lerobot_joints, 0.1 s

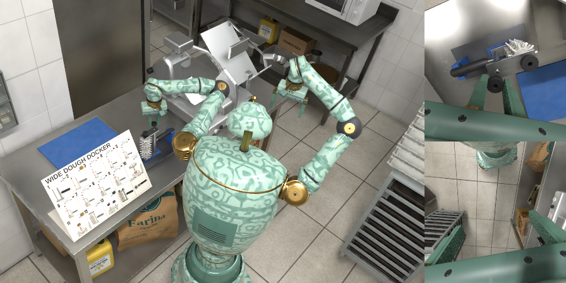R joints 158 23 -92 88 -91 141 -161, 338 -85 458, 0 0 -100, 0 100 0, 110. L joints 118 -8 75 133 -79 -110 -52, 227 472 205, 0 1 -100, -64 77 0, 25. Torso joints 268. Base. Camera -979 -215 1498, 67 22 -71, 40 -91 11
{"right_j1.pos": 157.5, "right_j2.pos": 22.5, "right_j3.pos": -91.7, "right_j4.pos": 87.5, "right_j5.pos": -90.9, "right_j6.pos": 141.3, "right_j7.pos": -160.6, "right_grip.pos": 100, "left_j1.pos": 117.9, "left_j2.pos": -7.8, "left_j3.pos": 74.5, "left_j4.pos": 133.1, "left_j5.pos": -78.8, "left_j6.pos": -110.2, "left_j7.pos": -52.5, "left_grip.pos": 23, "t1.pos": 268.1, "forward.pos": 0.0, "left.pos": 0.0, "turn_left.pos": 0.0}

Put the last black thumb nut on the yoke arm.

{"right_j1.pos": 157.5, "right_j2.pos": 22.5, "right_j3.pos": -91.7, "right_j4.pos": 87.5, "right_j5.pos": -90.9, "right_j6.pos": 141.2, "right_j7.pos": -160.6, "right_grip.pos": 100, "left_j1.pos": 117.2, "left_j2.pos": -7.9, "left_j3.pos": 73.8, "left_j4.pos": 135.5, "left_j5.pos": -79.0, "left_j6.pos": -110.0, "left_j7.pos": -54.9, "left_grip.pos": 18, "t1.pos": 268.1, "forward.pos": 0.0, "left.pos": 0.0, "turn_left.pos": 0.0}
